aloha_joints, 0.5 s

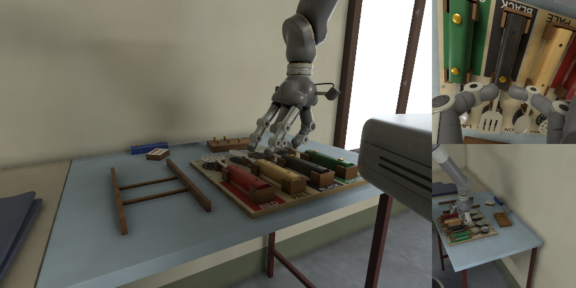R joints -12 19 9 127 -8 41 -116, 437 162 76, -5 6 -100, -56 82 8, 13, tips 0 -20 158, 30 118 163, 0 17 160, -30 113 165. Torso joints 718. Camera -166 371 248, 97 -2 -26, -3 -100 -2
[-0.216, 0.336, 0.154, 2.218, -0.138, 0.711, -2.029, 0.09, 0.000, -0.020, 0.158, 0.030, 0.118, 0.163, 0.000, 0.017, 0.160, -0.030, 0.113, 0.165, 0.718]

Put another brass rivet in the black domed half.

[-0.243, 0.507, 0.148, 1.901, -0.226, 0.884, -2.034, 0.11, 0.000, -0.021, 0.158, 0.030, 0.125, 0.157, 0.000, 0.018, 0.160, -0.030, 0.124, 0.157, 0.718]
